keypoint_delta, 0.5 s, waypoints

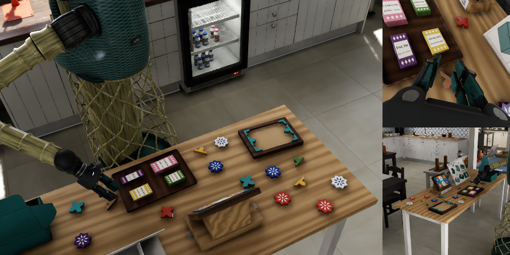R -397 1292 964, 66 74 -12, -19 0 -98, 35. Base. Camera 2134, -4 70 71, 100 6 0

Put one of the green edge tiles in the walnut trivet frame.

R461528533529459420492459435
